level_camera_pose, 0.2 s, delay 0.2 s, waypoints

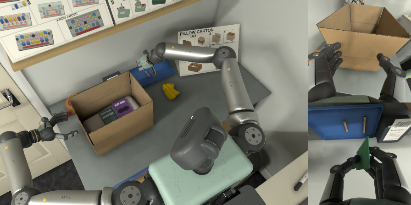R -60 1049 976, -33 79 52, -84 1 -54, 0, tips 0 -6 143, 23 17 145, 0 8 147, -23 2 144. L -404 1033 559, 74 37 56, 60 -1 -80, 89, tips 0 54 145, 23 -53 147, 0 -53 146, -23 -53 147. Camera 1258, 0 83 56, 100 -1 0
R485762494467579552416501446000t500500500i500500500m500500500r500500500 L399758390574537556560499420089t500500500i500500500m500500500r500500500

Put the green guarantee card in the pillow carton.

R476741474468582548417499445000t500516491i500494498m500481491r500489495 L399758390574538556560500420089i500499500
